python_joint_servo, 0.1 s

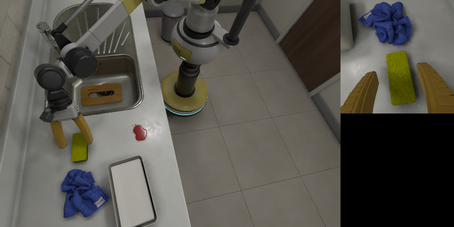R joints -1 68 111 30 71 -61, 881 138 919, 31 48 -82, 84 -54 0, 75. Torso joints 115. Camera 791 478 1585, -35 -26 -90, -72 69 8
arm.servo_j([-0.018, 1.186, 1.929, 0.525, 1.246, -1.065])
arm.gripper.move(0.075)
torso.move(0.115)

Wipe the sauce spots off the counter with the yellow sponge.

arm.servo_j([-0.024, 1.223, 1.943, 0.522, 1.241, -1.059])
